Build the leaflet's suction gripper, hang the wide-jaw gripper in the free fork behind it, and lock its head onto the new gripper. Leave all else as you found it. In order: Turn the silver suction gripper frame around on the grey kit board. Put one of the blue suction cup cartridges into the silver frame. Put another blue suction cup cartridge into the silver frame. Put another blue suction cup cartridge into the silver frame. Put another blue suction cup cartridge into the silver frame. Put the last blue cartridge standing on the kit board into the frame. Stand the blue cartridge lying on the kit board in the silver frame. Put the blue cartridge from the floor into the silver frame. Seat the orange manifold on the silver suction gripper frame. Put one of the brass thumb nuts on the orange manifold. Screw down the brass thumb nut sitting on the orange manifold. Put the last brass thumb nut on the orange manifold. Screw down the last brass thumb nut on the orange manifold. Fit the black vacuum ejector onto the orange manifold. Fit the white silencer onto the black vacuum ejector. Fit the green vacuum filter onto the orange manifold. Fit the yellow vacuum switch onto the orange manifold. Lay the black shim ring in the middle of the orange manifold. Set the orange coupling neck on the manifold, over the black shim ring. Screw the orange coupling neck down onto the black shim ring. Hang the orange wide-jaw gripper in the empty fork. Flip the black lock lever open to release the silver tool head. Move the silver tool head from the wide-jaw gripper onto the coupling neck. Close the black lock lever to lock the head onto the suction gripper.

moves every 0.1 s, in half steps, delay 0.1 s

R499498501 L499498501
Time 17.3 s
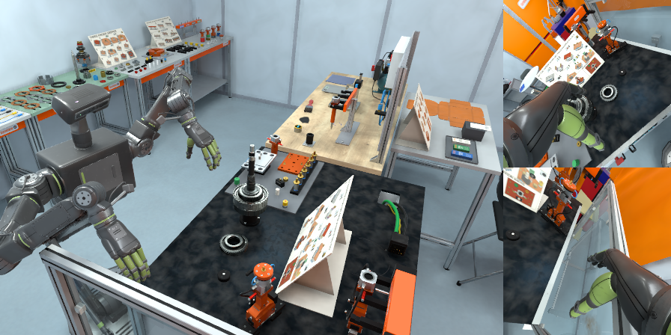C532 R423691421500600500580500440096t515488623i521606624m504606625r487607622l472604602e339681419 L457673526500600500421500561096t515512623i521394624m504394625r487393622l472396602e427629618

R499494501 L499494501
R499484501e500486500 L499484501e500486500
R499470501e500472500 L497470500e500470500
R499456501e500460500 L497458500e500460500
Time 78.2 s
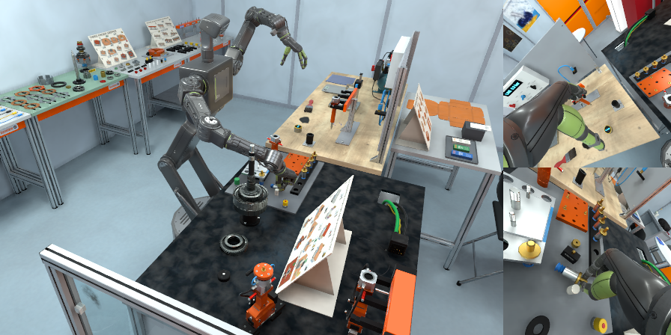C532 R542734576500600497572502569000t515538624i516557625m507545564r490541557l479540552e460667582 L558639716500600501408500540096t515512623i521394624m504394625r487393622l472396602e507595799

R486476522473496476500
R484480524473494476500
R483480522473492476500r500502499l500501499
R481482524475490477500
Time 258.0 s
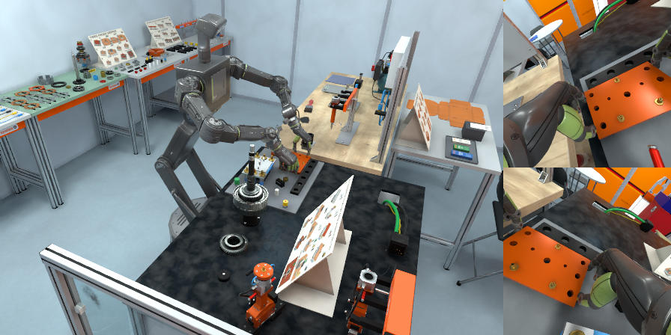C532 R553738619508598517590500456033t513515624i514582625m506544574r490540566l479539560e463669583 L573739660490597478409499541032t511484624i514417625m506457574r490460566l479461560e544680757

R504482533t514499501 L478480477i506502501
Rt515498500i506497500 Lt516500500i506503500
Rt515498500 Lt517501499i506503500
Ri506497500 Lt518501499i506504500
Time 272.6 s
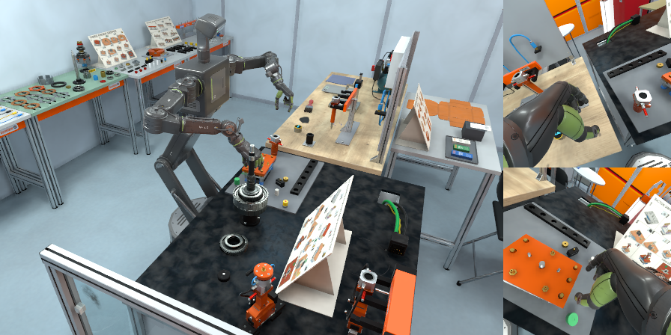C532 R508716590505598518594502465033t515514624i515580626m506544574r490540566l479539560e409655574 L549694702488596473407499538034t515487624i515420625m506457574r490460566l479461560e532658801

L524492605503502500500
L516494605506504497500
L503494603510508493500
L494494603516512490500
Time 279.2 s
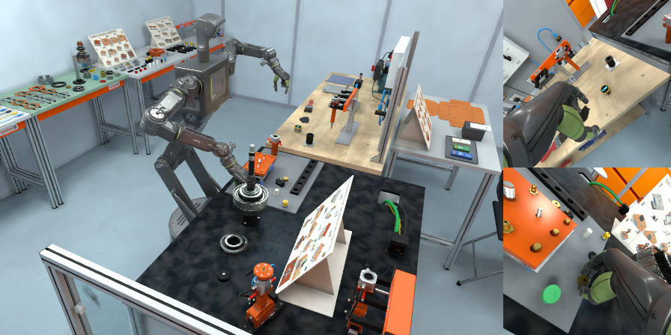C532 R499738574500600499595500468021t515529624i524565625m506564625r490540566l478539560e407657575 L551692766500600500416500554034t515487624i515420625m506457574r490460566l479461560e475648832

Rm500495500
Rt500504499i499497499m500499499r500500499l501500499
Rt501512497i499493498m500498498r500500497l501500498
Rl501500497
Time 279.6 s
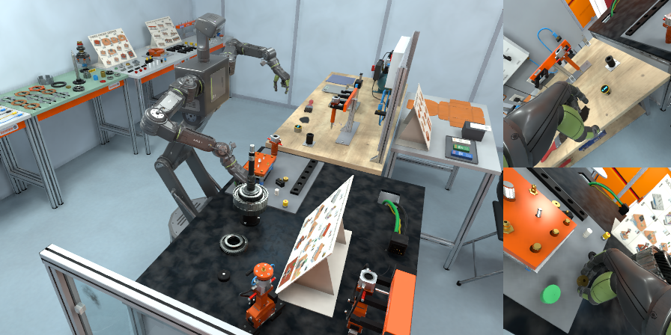C532 R499738574500600499595500468019t515528624i524564625m506560625r490540566l479539560e407657575 L551692766500600500416500554034t515487624i515420625m506457574r490460566l479461560e475648832

Rt501512497i499494498m500496498r500500497
Rt501512497i499493498r500500497l501500497
Rr500500497
Rr500500497l500500498
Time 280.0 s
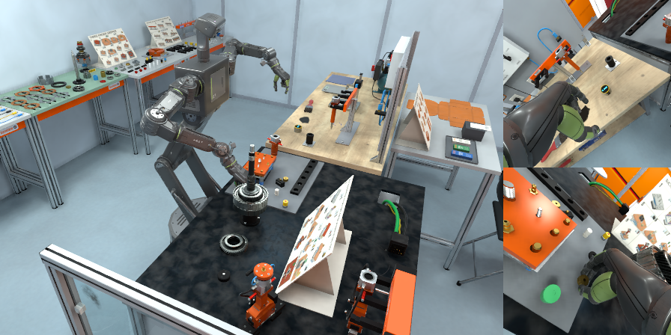C532 R499738574500600499595500468017t515530624i524563625m506561624r490540563l479539556e407657575 L551692766500600500416500554034t515487624i515420625m506457574r490460566l479461560e475648832

R500496500500498500500t502513496i499492498m500495498r500500497l500500498
R500486500500492500500l500500498
R500474500500482500500r500501497l500501498
R500470503500466500500i498491497l500501498
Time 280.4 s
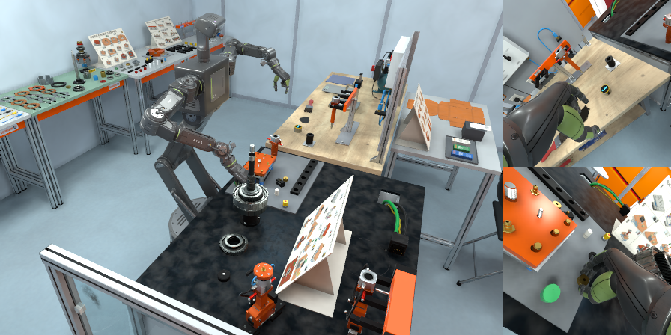C532 R499737574500600499596500471016t515531624i524563625m506561624r490540559l479539554e406657575 L551692766500600500416500554034t515487624i515420625m506457574r490460566l479461560e475648832

R500472503500452500500t502513496
R501472504501444499500r499501499l500501499
R503472506501440499500t502515496i499490498m500494498
R503472509500438500500t502516495i499490497r500502499l500501499
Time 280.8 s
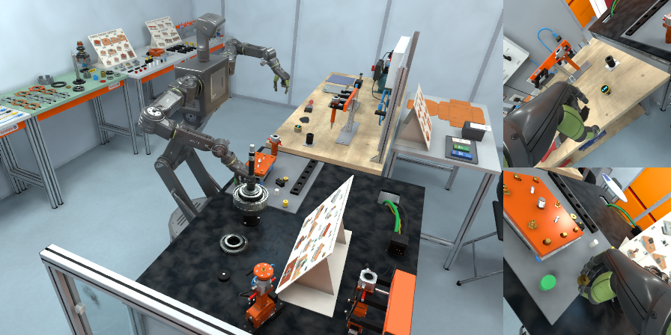C532 R499732574500600499600500497016t515531624i524563625m506561624r490541557l479540552e405656576 L551692766500600500416500554034t515487624i515420625m506457574r490460566l479461560e475648832

R507470513500432500500
R510468516503426500500e540498489
R510468519503422500500e552496488
R511470520501420499500
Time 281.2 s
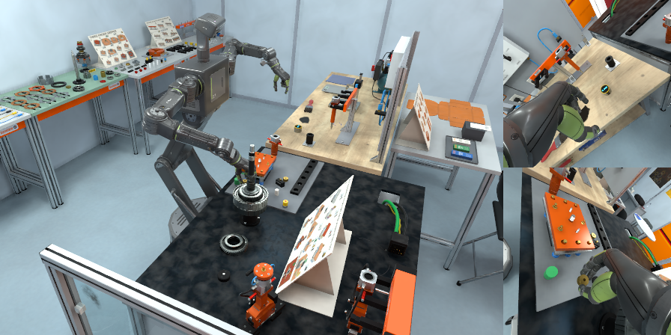C532 R500726577500600499587500549016t515531624i525563625m506561625r490543556l478542551e410656574 L551692766500600500416500554034t515487624i515420625m506457574r490460566l479461560e475648832

R511472523500420500500
R510474524500420500500
R511476526500422500500
R511478526499422501500e578496502
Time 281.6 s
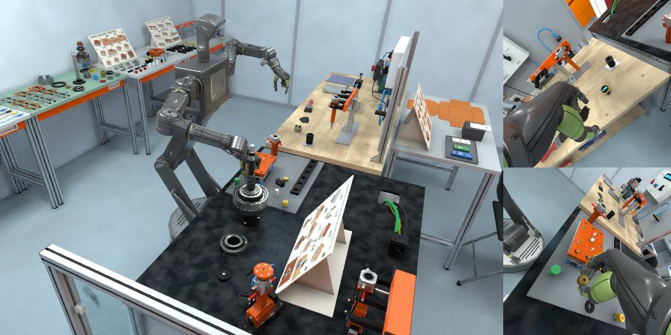C532 R503720581501600500551500586016t515531624i525563625m506561625r490543556l478542551e424656572 L551692766500600500416500554034t515487624i515420625m506457574r490460566l479461560e475648832

R514478526499422501500e582492507
R514480526501422501500t503516496r499501500e586494511
R514482528501422501500e582496515
R512482530499422501500e576492518
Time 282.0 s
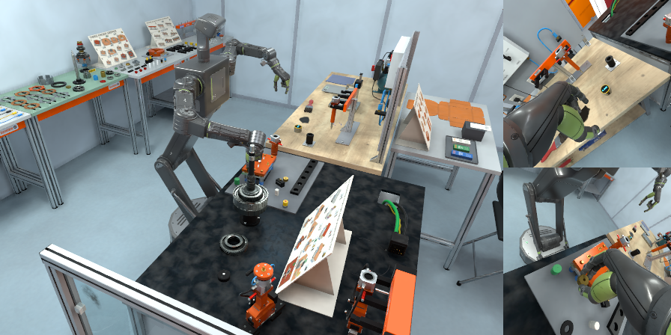C532 R506715587501600500487500599016t515531624i525563625m506561625r490543556l478542551e440655574 L551692766500600500416500554034t515487624i515420625m506457574r490460566l479461560e476648832

R512484530499422501500
R512484530500422500500
R514486528500422500500
R515488530500422500500e558480528
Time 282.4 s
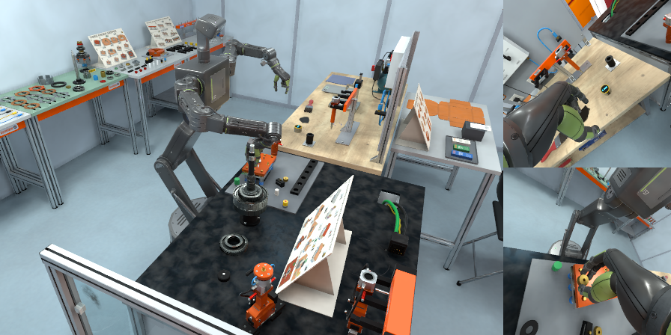C532 R509712593501600500434500575016t515531624i525563625m506561625r490543556l478542551e455654578 L551692766500600500416500554034t515487624i515420625m506457574r490460566l479461560e475649832

R514490531500422500500e560460531
R514492531500422500500e553454532
R514496531500422500500e545458532
R512498530500424500500t504516495i497489497e539472529
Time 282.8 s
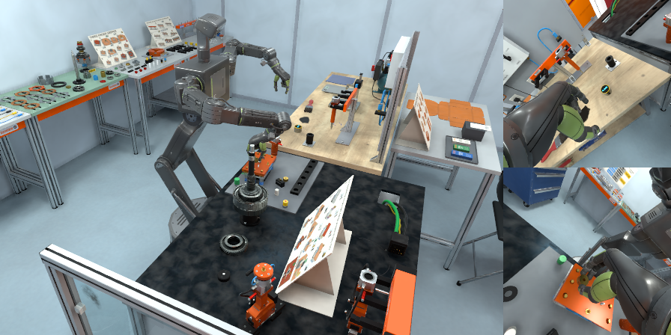C532 R513711600501600500403500526016t515531624i525563625m506561625r490543556l478542551e467647584 L551692766500600500416500554034t515487624i515420625m506457574r490460566l479461560e475648832

R508506523500440500500e529488522
R503518511500462500500e518500513
R500516503500482500500
R499506499500494500500
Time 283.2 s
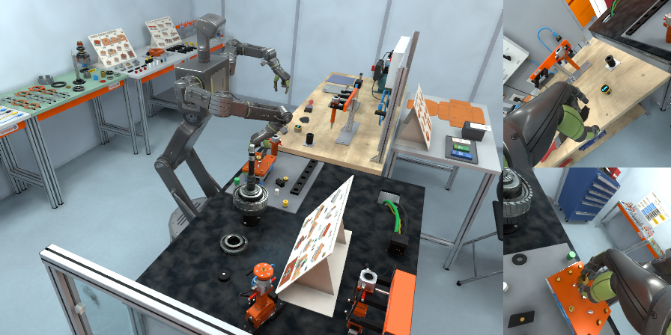C532 R515712605500600500402500482016t517531624i523563626m506560625r490543556l478542551e473644588 L551692767500600500416500554034t515487624i515420625m506457574r490460566l479461560e475648832

Rt501516495
R497498500
hold
hold
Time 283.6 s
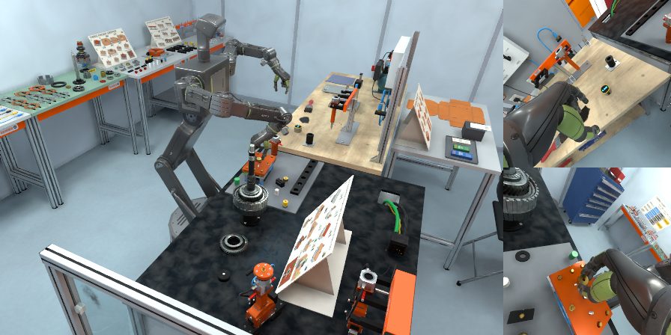C532 R515713605500600500402500479016t517531624i523563626m506560625r490543556l478542551e474644589 L551692767500600500416500554034t515487624i515420625m506457574r490460566l479461560e475648832

hold
hold
Rt500516495m500495498
R496498499
R494498497
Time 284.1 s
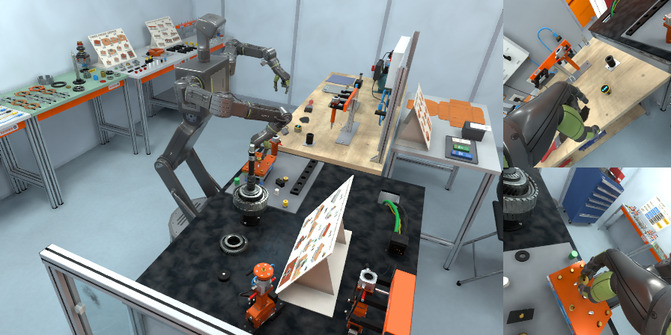C532 R515713605500600500402500479016t517531624i523563626m506560625r490543556l478542551e474644589 L551692767500600500416500554034t515487624i515420625m506457574r490460566l479461560e475648832

hold
hold
hold
R497504503
R497512503
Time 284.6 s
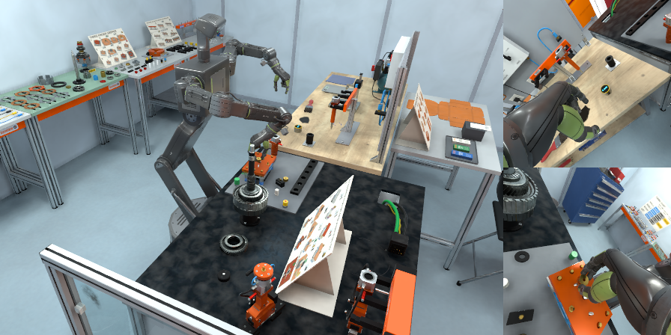C532 R515713605500600500402500479016t516531624i523563626m506561625r490543556l478542551e473644588 L551692767500600500416500554034t515487624i515420625m506457574r490460566l479461560e475648832

R497516503
R497514500
R499514499
R499514499
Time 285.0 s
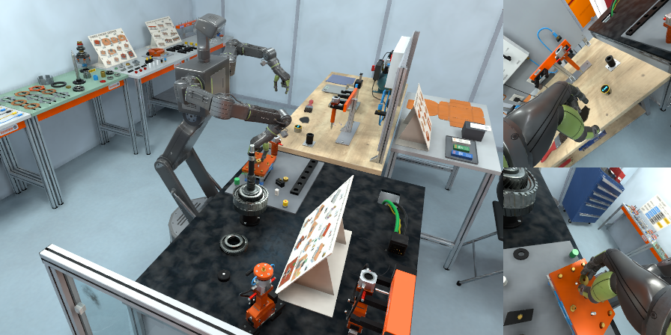C532 R515716605500600500402500479016t516531624i523563626m506561625r490543556l478542551e474646588 L551692767500600500416500554034t515487624i515420625m506457574r490460566l479461560e475648832

R496512499
R496510499
R496506499
hold
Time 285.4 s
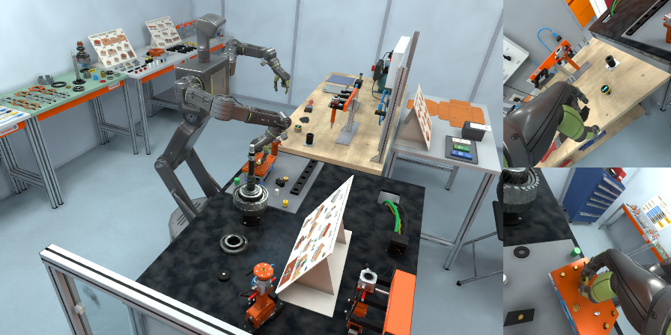C532 R515720605500600500402500479016t515530624i523563626m507560625r490543556l478542551e474647589 L551692767500600500416500554034t515487624i515420625m506457574r490460566l479461560e475648832

hold
Ri499490496m499496498
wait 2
R496500499500544500500t502520493i498488496m500495498
R496500499500586500500t502521493e487512490
R496500499500604500500
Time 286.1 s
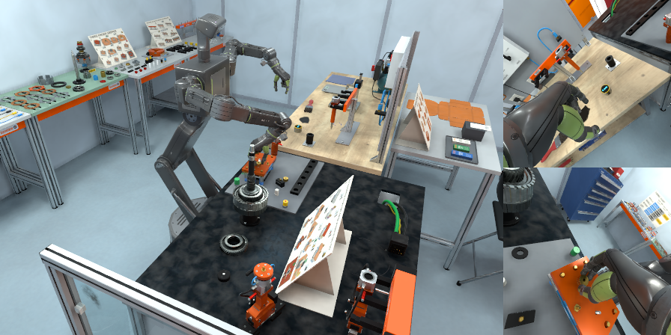C532 R515720605500600500402500482016t515530624i524562625m506560624r490543556l478542551e474648588 L551692767500600500416500554034t515487624i515420625m506457574r490460566l479461560e475648832

R493500498500604500500
R493500498501606499500e450510468
R493500498501606499500t505521493
R492500500500606500500
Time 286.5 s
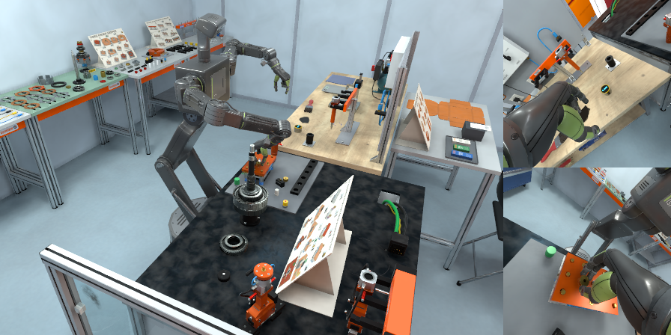C532 R515720605501600500422501563015t512530624i524561625m506560624r490543556l478542551e467651583 L551692766500600500416500554034t515487624i515420625m506457574r490460566l479461560e475648832

R492500500500606500500e421500465
R492500500500606500500t508522493
R492500500500606500500
R490500501501606499500e403494477
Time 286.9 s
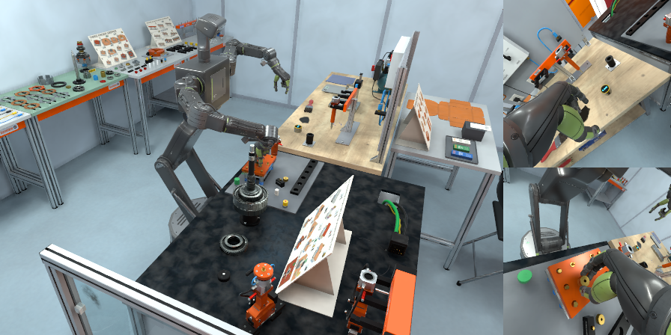C532 R515720605501600499489501599015t511530624i524561625m506560625r490543556l478542551e450651576 L551692767500600500416500554034t515487624i515420625m506457574r490460566l479461560e475648832

R490500501501604499500e410486485
R490502504503594500500t509522493m500494498
R490502504501584501500
R490502504500578500500
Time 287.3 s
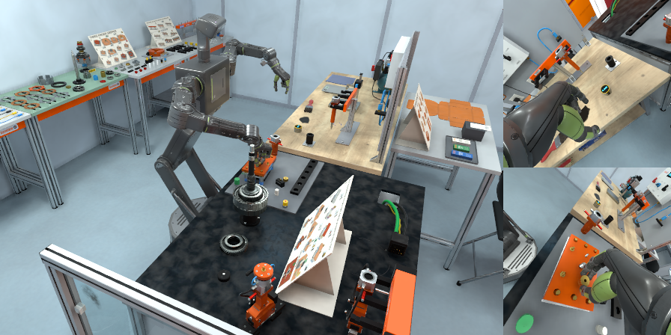C532 R515720604501600499559500581015t512531624i524561625m506561625r490543556l478542551e432649573 L551692766500600500416500554034t515487624i515420625m506457574r490460566l479461560e475648832

R490502504500570500500t510520493i498488496m500492497
R490502507501564501500
R491502508501562501500e479516498
R491502508501564501500e487526498
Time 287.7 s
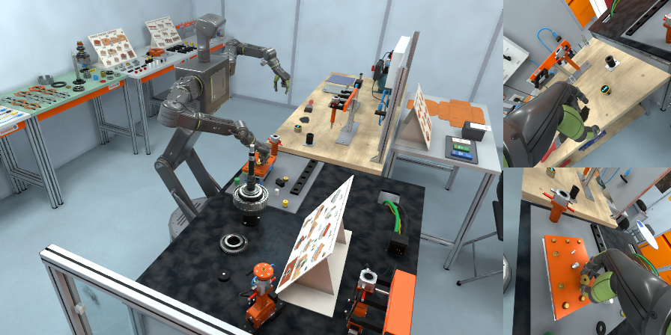C532 R515720604500600499592500540015t514532624i524563625m506562625r490543556l478542551e425647573 L551692766500600500416500554034t515487624i515420625m506457574r490460566l479461560e475648832

R491502508500566500500
R491502508500568500500i497485495
R494502508500578500500
R494502508500588500500
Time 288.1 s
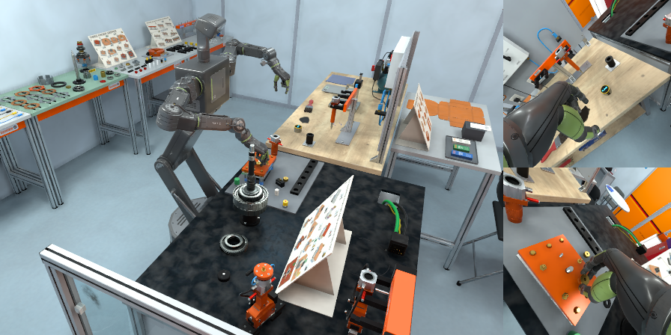C532 R515720604501600500600499493015t515533624i524564626m506562625r490543556l478542551e424651572 L551692766500600500416500554034t515487624i515420625m506457574r490460566l479461560e475648832

R496500510500596500500
R497500508500602500500e604502516
R498500507500604500500t504518494e616502521
R498500507499604501500
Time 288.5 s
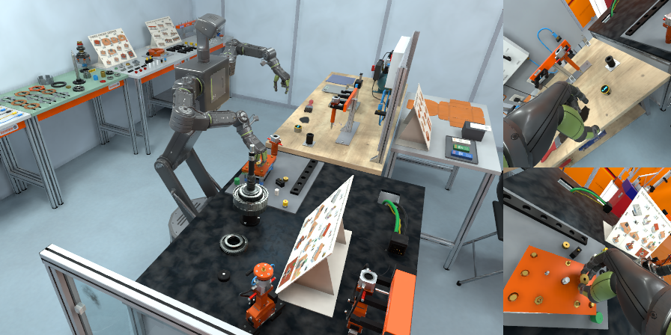C532 R514720605501600500572499430015t517532624i523564626m506561625r490543556l478542551e439653573 L551692766500600500416500554034t515487624i515420625m506457574r490460566l479461560e476648832

R500498506499606501500
R500498506500606500500e593504538
R499500504500604500500e584474541 Le501500499
R500498503500604500500t502517494m500494498e577452545
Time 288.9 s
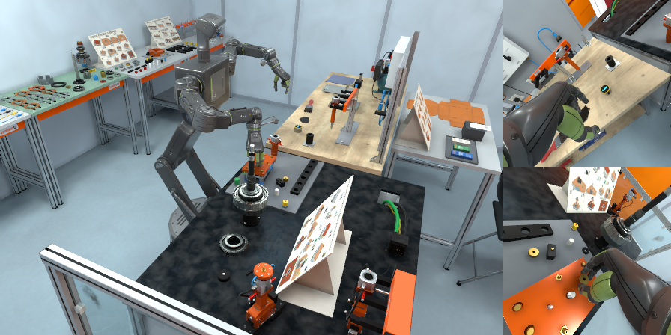C532 R514720605501600500502500400015t518532624i523564626m506560625r490543556l478542551e460655580 L551692766500600500416500554034t515487624i515420625m506457574r490460566l479461560e476648832

R500498503499580501500t501509498i499493498m500498499e552454533
R500498500500540500500t499500500i500501500m500501500e528472520
R499494499t500498500i500503500m500503500
R497488500t501496500i500504500m500504500e501478504
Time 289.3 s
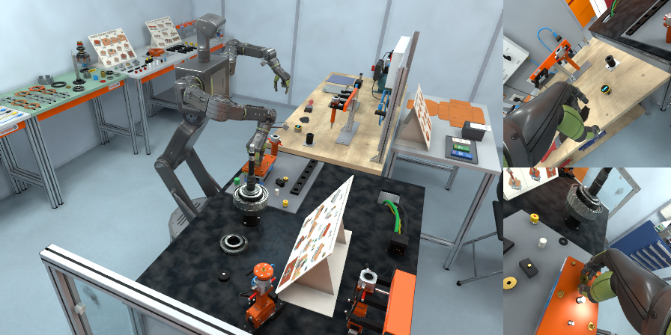C532 R515720606500600499449500414017t517531624i524565626m506561625r490543556l478542551e471646586 L551692767500600500416500554034t515487624i515420625m506457574r490460566l479461560e475648832

R497488500500472500500t500494500i500505500m500506500r500498502l500499502e496476501
R497490500500430500500t499495500i500503500r500499503l500499503e473474487
R496494499501404501500t498497500i500500499r500498507l501497504e455488474
R494500497501396501500r500500504l501499505
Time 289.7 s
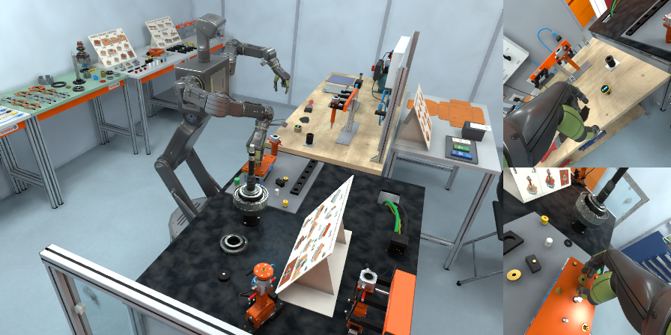C532 R515718606501600500471500404028t517525624i524570626m506567625r490542558l478541552e468642585 L551692767500600500416500554034t515487624i515420625m506457574r490460566l479461560e475648832

R497500497501394499500r500500504
R496500499501394499500t499500500r500500502l500500503
R496498501500396500500r500500502
R496500501500396500500l500500502e386528469
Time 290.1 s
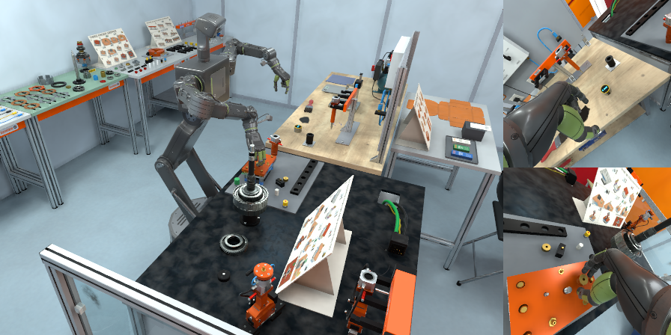C532 R515718605500600500547500412029t516524624i524569625m506568625r490541563l478539557e452641577 L551692766500600500416500554034t515487624i515420625m506457574r490460566l479461560e475647832

R499500499501398499500r500499501
R497498497501406499500m501500500r500499501l501500501
R499496499503414500500m501500500
R499500499503426500500r500499501
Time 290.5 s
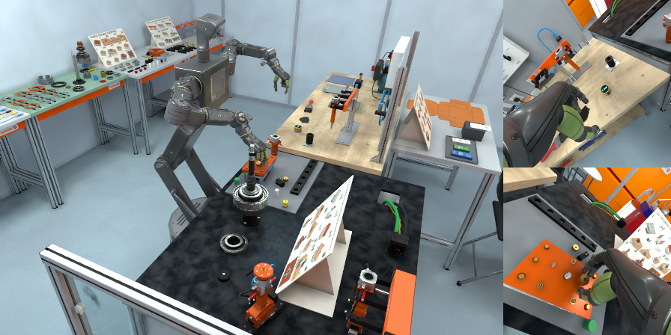C532 R514718606500600499591500460030t515524624i524569625m506569625r490541565l478539559e430646573 L551692766500600500416500554034t515487624i515420625m506457574r490460566l479461560e475648832

R499500499503436500500e479490501
R499498499501438499500
R500498497501440499500
R500498497501442499500m500499500e501514499
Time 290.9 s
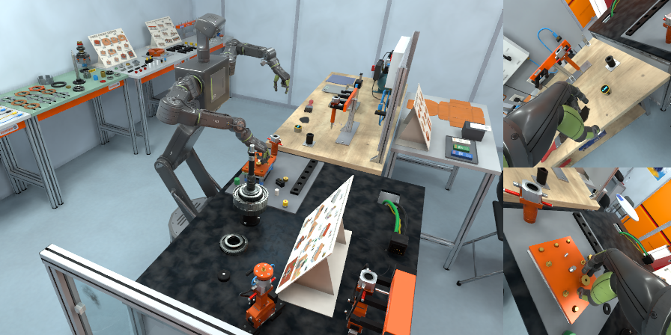C532 R514718605500600500598501518030t515524624i524569625m507570626r490540566l479539560e425644573 L551692766500600500416500554034t515487624i515420625m506457574r490460566l479461560e475648832

R499498499500442500500
R497500500500440500500
R500498500500432500500
R500498500501424499500
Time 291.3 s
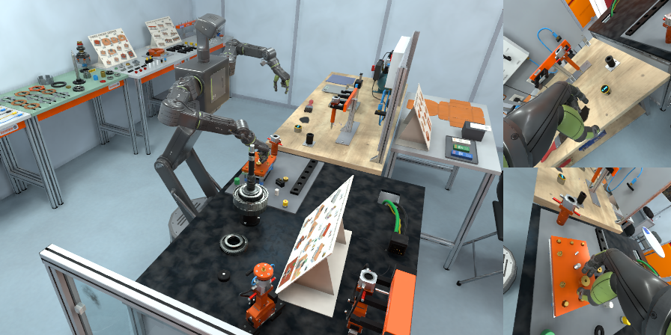C532 R514718605500600499582501558029t515524624i524569625m507569625r490540566l479539560e427647573 L551692766500600500416500554034t515487624i515420625m506457574r490460566l479461560e476648832

R500496500501414499500
R499498499501404501500e579508510
R500498500501396501500
R501498501501392499500e599504524
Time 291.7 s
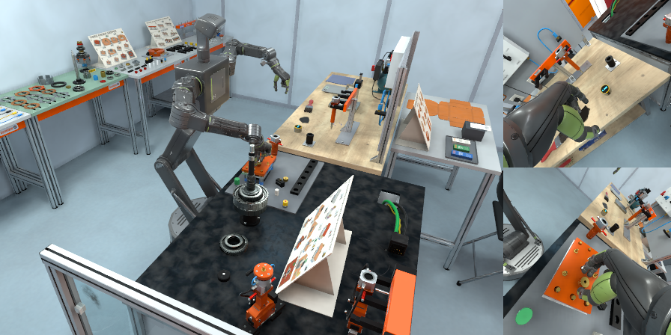C532 R514718605500600499533501595029t515524624i524569625m507569625r490540566l479539560e439649573 L551692766500600500416500554034t515487624i515420625m506457574r490460566l479461560e475648832

R500498500500394500500
R499498499499394501500
R497498500499394501500e582494538
R497498500497394500500
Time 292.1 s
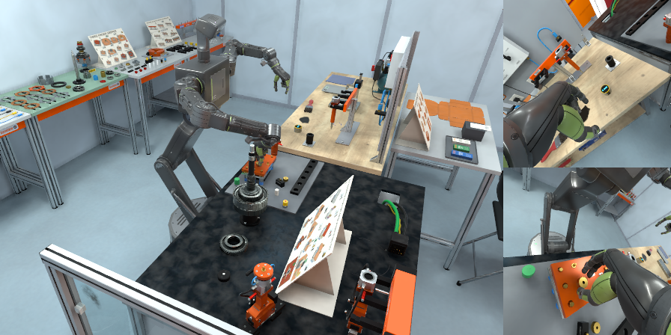C532 R515718605501600501456500590029t515524624i524569625m507569625r490540566l479539560e458651579 L551692766500600500416500554034t515487624i515420625m506457574r490460566l479461560e476649832

R499498499497394500500
R499500499499392501500e549490533
R499498499499394501500
R497496497497394500500e525480520
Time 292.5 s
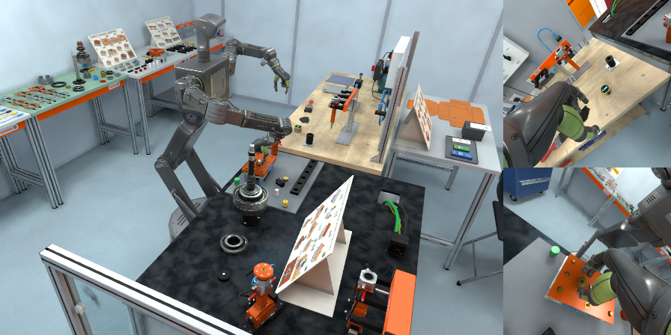C532 R515718606500600501405500532029t515524624i524569625m507569625r490540566l479539560e471649586 L551692767500600500416500554034t515487624i515420625m506457574r490460566l479461560e475648832

R497502497499414499500t500503499m500498499
R499508499500454500500t500509498i500497499m499495498r500501499l500500499
R497512497t500504500i500496500m500495500r500501500l500500501
R497506497499498499500t500499501l500500501
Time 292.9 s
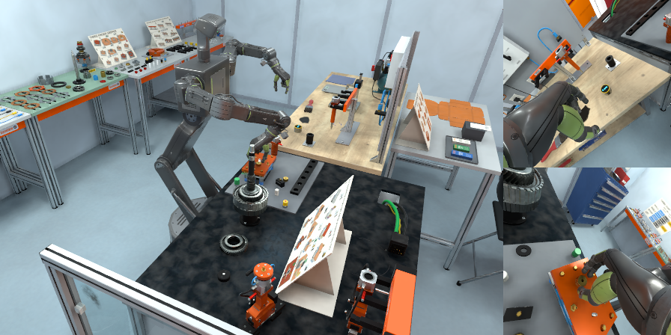C532 R515719606500600500404500473025t515528624i524568625m506567624r490540566l479539559e474647589 L551692767500600500416500554034t515487624i515420625m506457574r490460566l479461560e475648832

R497502497499498499500t500496501i500498501m500497501r500500501
Ri500496500m500495500
Ri500496500m500495500l500500499
Ri500495500m500495500
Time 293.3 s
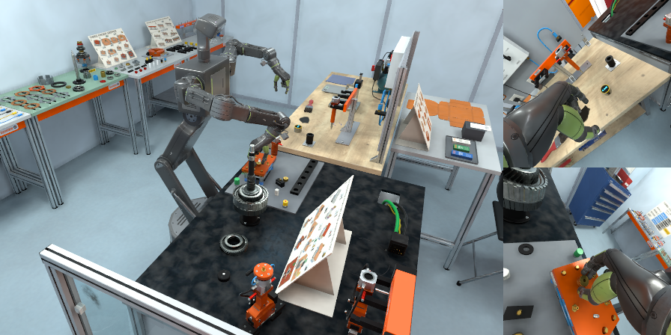C532 R515720605500600500404500472022t515525625i524564625m506562625r490540566l479539560e474647589 L551692767500600500416500554034t515487624i515420625m506457574r490460566l479461560e475648832

Rt500503500i500499500m500499500
R500498500t501511498i499497499m500496498r500500498l501500499
Rt502518495i499493497m499493496r500500497l501500497
R500498500500504500500t501515496r500500497
R497498500500540500500t501515496i499491497m499491496r500500497l501500497
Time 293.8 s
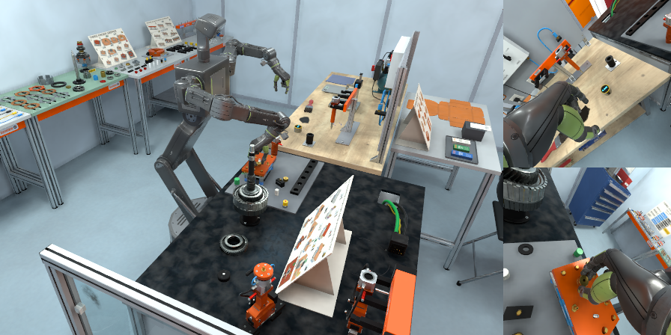C532 R515720605500600500404500472017t515529624i524562625m506559625r490540565l479539558e475647589 L551692767500600500416500554034t515487624i515420625m506457574r490460566l479461560e476648832

R496498499500580500500i498490497r500500497l501501497e489510491
R497498497500602500500m500492497r500500497
R497498497499606499500t503517495r500500497l500500498
R494498497500606497500t503519494i498490497m500491496r500501497l500500498e457508470
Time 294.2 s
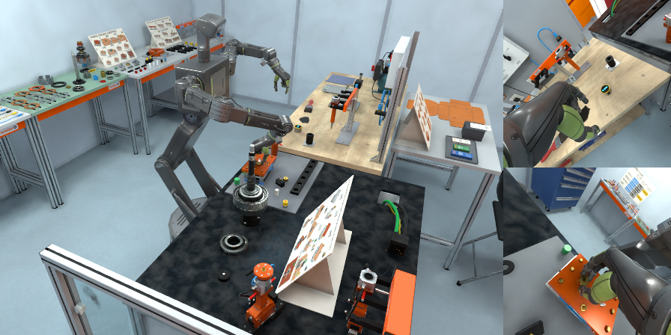C532 R515720605500600500402500521015t514529624i524561625m506558625r490540561l479540554e473649587 L551692767500600500416500554034t515487624i515420625m506457574r490460566l479461560e475648832

R494498497501606499500t504520494i498489497l500500498
R494498497500606500500r500501498l500501498
R492500497500606500500t505521493i498490496r500501498e423500464
R492500497499606499500l500501499e416494465
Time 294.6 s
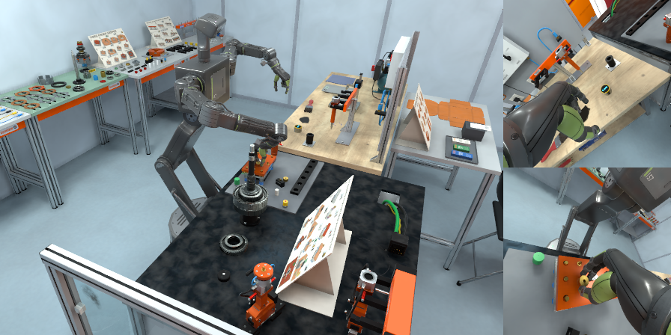C532 R516720605500600500446500584015t513529624i524560625m506558625r490541558l479540552e461652580 L551692767500600500416500554034t515487624i515420625m506457574r490460566l479461560e475648832

R490500498500606500500e404498468
R490500498500606500500r499501499l500501499e403494475
R489500500500604500500
R489500503500598500500
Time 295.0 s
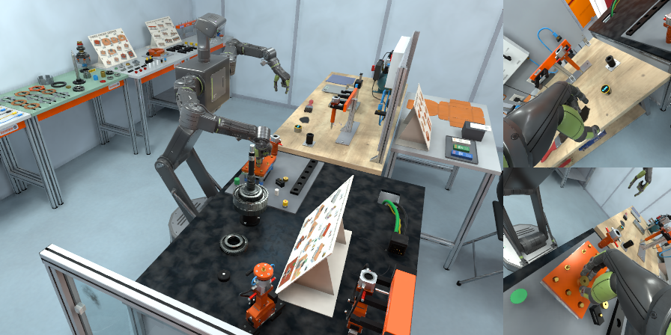C532 R516720605500600499521501598015t512530624i524561625m506559625r490542556l478541551e443650574 L551692767500600500416500554034t515487624i515420625m506457574r490460566l479461560e475648832

R489500503500588500500e436482495
R489502503500578500500e451478498
R489502506500568500500t507519494i498489496m500488495r500501500e467480501
R489502506500562500500e476490501
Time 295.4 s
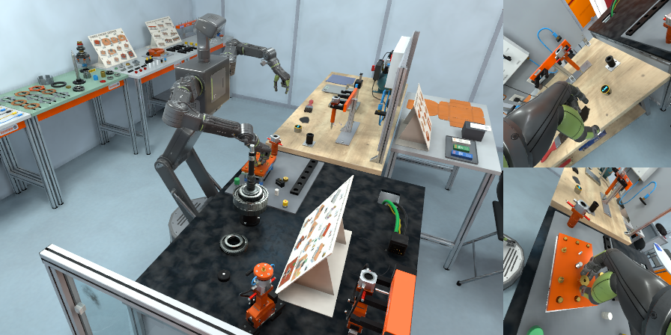C532 R515720604500600500578500563015t512530624i524561625m506560625r490542556l478542550e429647573 L551692766500600500416500554034t515487624i515420625m506457574r490460566l479461560e475648832

R489500508499558501500e480508500
R489502508499558501500e482524498
R491502508500562500500e490532498
R491500508500564500500
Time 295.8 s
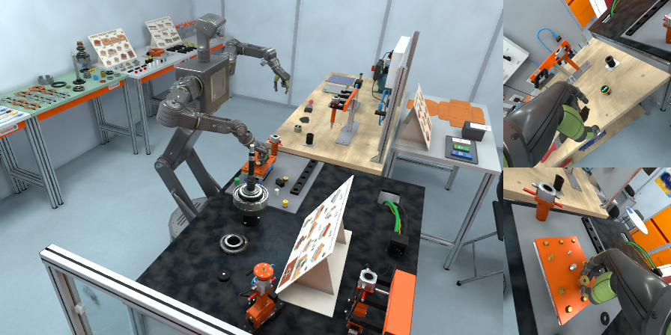C532 R515720604501600500597500523015t513530624i524561625m506559625r490543556l478542550e424648573 L551692766500600500416500554034t515487624i515420625m506457574r490460566l479461560e475648832

R493500510499570501500
R496500510499580501500
R496500510500590500500
R496500510500598500500e592502508
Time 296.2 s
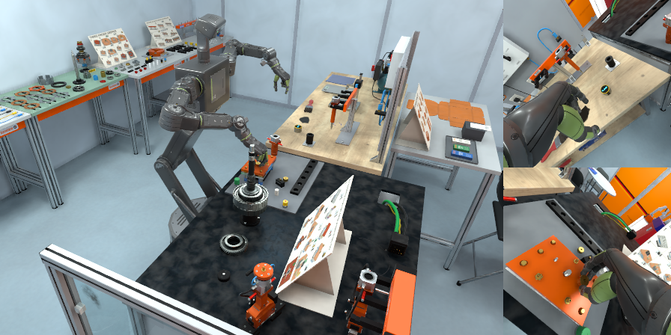C532 R515720604500600500595500470015t514530624i524562625m506559626r490543556l478542550e427651572 L551692766500600500416500554034t515487624i515420625m506457574r490460566l479461560e475649832

R497498511499602501500e611500517
R498498510499604501500e614506526
R500498508499604501500e607514533
R501498510497606500500
